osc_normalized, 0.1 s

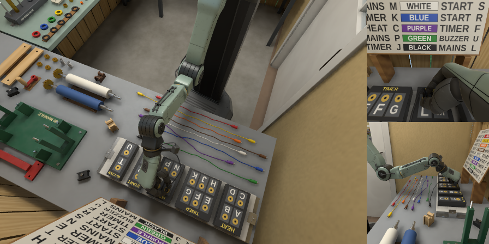R 760 174 83, 4 55 -83, 99 -14 -5, 2, tips 21 43 149, 21 74 151, 9 54 75, -14 52 67. Base. Camera 790 248 852, -36 -18 -91, -50 86 2

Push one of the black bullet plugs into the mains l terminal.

[-0.004, -0.035, 0.059, 0.000, 0.000, 0.000, 0.86, 0.000, -0.033, 0.001, -0.001, 0.022, -0.002, 0.000, 0.000, 0.010, 0.000, -0.006, 0.022, 0.000, 0.000, 0.000]
